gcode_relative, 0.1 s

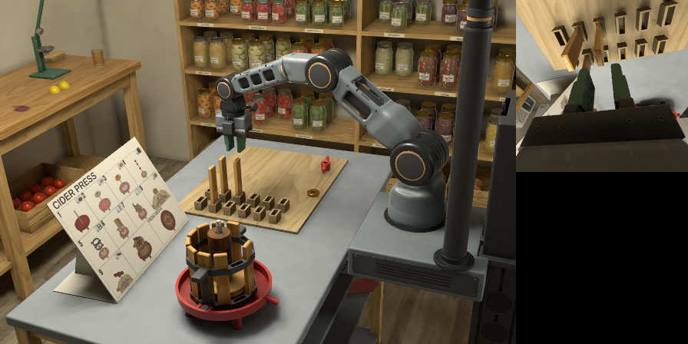R 628 -125 207, 0 0 -100, -100 0 0, 26. Base. Camera -177 1420 971, 39 -81 -44, -91 -41 -5

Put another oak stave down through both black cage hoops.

G91 G1 X0.6 Y-1.8 Z-3.0 A0.2 B-0.1 C0.3 S26.2
